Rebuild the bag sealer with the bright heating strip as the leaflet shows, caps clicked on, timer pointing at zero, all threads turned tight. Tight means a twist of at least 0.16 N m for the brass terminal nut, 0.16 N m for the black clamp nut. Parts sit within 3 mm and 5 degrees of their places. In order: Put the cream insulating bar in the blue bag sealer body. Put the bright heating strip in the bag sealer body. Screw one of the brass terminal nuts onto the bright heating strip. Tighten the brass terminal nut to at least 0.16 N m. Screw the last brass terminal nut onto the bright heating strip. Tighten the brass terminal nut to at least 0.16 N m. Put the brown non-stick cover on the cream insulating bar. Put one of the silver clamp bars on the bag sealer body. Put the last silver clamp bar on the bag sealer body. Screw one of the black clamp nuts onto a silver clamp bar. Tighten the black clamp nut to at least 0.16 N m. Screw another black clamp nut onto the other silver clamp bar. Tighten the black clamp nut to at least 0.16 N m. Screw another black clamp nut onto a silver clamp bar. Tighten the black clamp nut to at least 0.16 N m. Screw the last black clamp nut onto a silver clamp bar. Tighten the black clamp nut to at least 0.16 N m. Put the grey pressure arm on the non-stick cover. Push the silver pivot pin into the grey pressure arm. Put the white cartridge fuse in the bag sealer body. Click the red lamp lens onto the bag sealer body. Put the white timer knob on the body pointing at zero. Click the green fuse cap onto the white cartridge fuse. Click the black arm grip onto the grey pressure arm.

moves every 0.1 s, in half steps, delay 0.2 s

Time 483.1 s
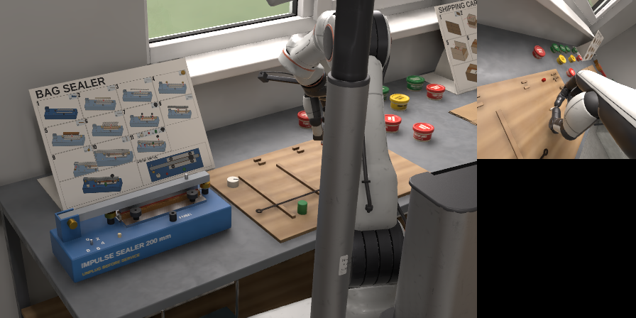C528 R551700651515598492549500587000t525555653i526578656m509564589r485561579l469560572e548595532

R422482422496506504500
R420484422496506504500
R418484424496506504500
R418484426496504504500
R418484428496504504500
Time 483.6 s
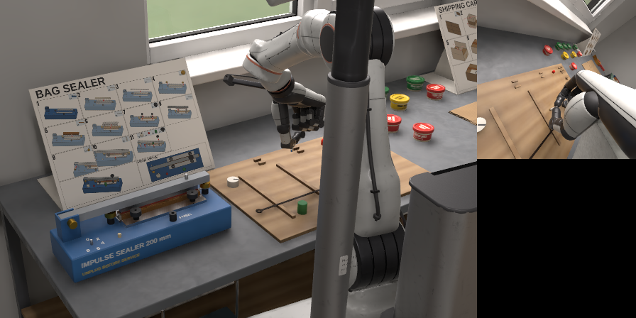C528 R527695629512599492554501584000t525555653i526578656m509564589r485561579l469560572e545591518

R416484430496506504500
R415484432498506504500
R413484432498506504500
R415484432496506504500
R411484432496504504500
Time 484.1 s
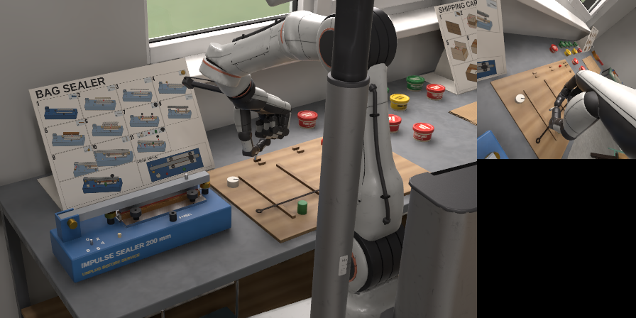C528 R507692612509599492558501582000t525555653i526578656m509564589r485561579l469560572e544589510

R413484434496504504500
R413486434496504504500
R411486432498504504500
R413490432498504504500
R414502430496506504500
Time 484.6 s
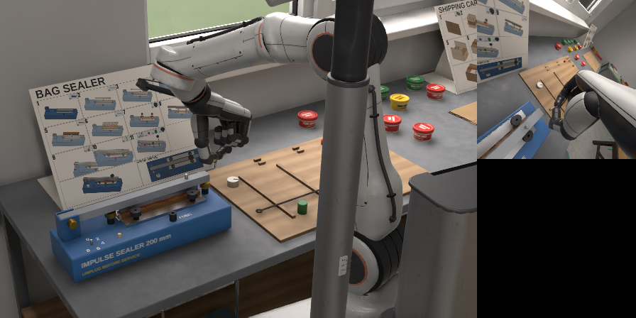C528 R483688595506599492561502579000t525555653i526578656m509564589r485561579l469560572e539590509

R422516428496506504500
R448530420498504504500
R474538415498502504500
R493538430
R500530454
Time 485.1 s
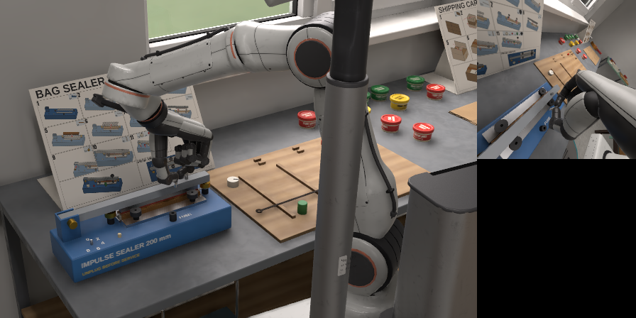C528 R466693574504600493564503577000t525555653i526578656m509564589r485561579l469560572e532591507

R503516478496502502500
hold
hold
hold
hold
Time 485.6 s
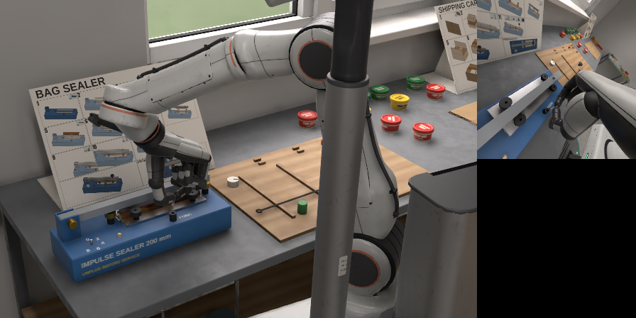C528 R466697568503600491565505576000t525555653i526578656m509564589r485561579l469560572e533591506

hold
hold
R504500502
hold
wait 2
R500502498
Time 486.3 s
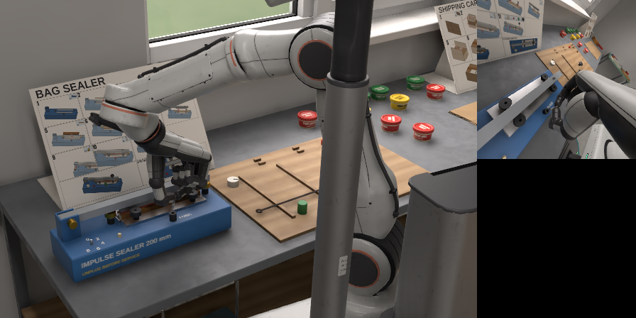C528 R466697568503600491565505576000t525555653i526578656m509564589r485561579l469560572e533591506

R498508498502500500500
R498512500
R500510500
R502506500
R504504500
R506502500
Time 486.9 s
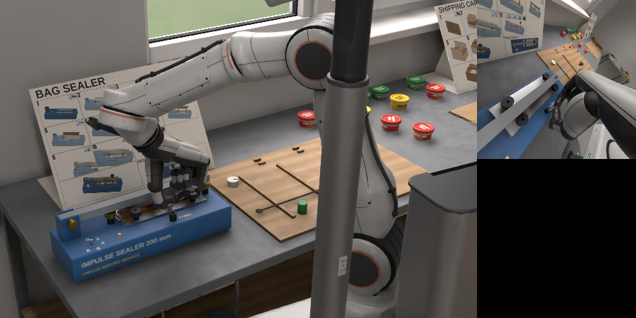C528 R465700568503600492565504576000t525555653i526578656m509564589r485561579l469560572e531591506

R506502500
R504502500
R504502500
R504502500
R504502500500500498500
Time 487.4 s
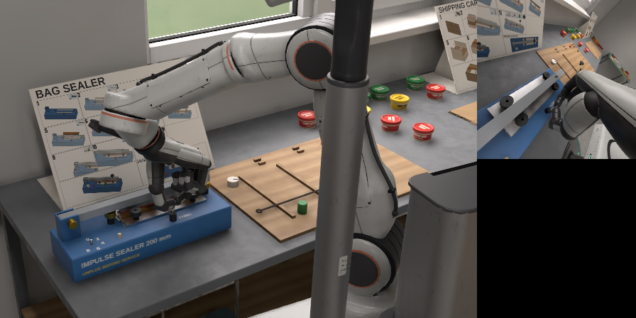C528 R466701568503600492565504576000t525555653i526578656m509564589r485561579l469560572e531591506

R502500500502500496500
R498500500502500492500
R496502500501500488500
R496502500501500484500
R494502498501498482500
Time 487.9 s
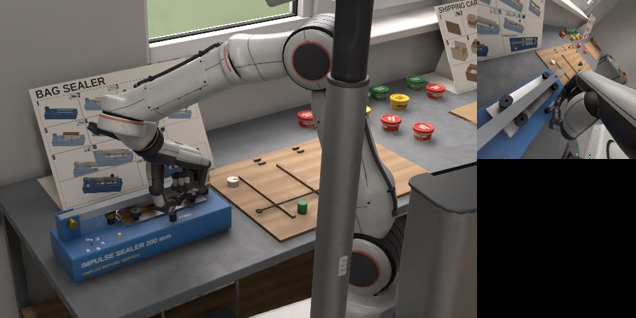C528 R466701568509599493565500576000t525555653i526578656m509564589r485561579l469560572e528592507

R494504498503500482500
R496504498503500486500
R498504498502500490500
hold
R502504500
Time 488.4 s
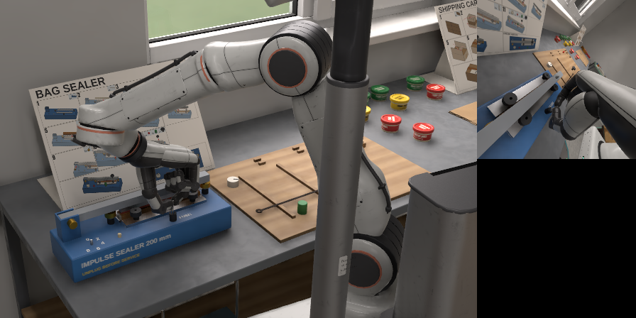C528 R465701568522597495564489576000t524555653i526578655m509564589r485561579l469560572e520596509

hold
hold
R502496500
R504488500498500502500
R506484500497500512500
